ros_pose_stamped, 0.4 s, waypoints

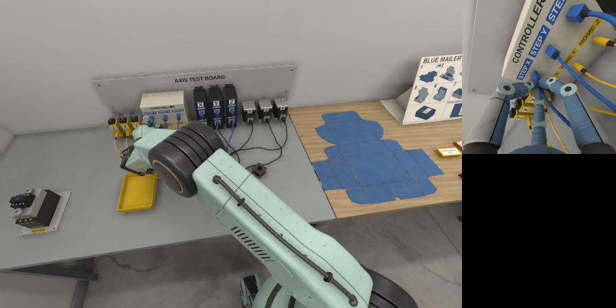R 655 446 969, 96 2 -29, -29 0 -96, 1, tips 0 -8 146, 7 4 147, -8 5 147. Base. Head -8 54. Camera 41 200 1542, 58 -8 -81, -14 -99 0
pose: {position: {x: 0.6551, y: 0.4463, z: 0.9694}, orientation: {x: -0.570, y: 0.565, z: -0.417, w: 0.427}}
gripper: {position: 0.0011}
thumb: {thumb_x: 0.0000, thumb_y: -0.0084, thumb_z: 0.1455}
index: {index_x: 0.0073, index_y: 0.0041, index_z: 0.1469}
middle: {middle_x: -0.0076, middle_y: 0.0048, middle_z: 0.1470}
base: {forward: 0.0000, left: 0.0000, turn_left: 0.000}
head: {pan: -0.140, tilt: 0.940}

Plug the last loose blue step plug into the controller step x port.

pose: {position: {x: 0.6706, y: 0.4465, z: 0.9696}, orientation: {x: -0.569, y: 0.566, z: -0.416, w: 0.427}}
gripper: {position: 0.0172}
thumb: {thumb_x: 0.0000, thumb_y: 0.0078, thumb_z: 0.1354}
index: {index_x: -0.0158, index_y: -0.0088, index_z: 0.1288}
middle: {middle_x: 0.0155, middle_y: -0.0091, middle_z: 0.1289}
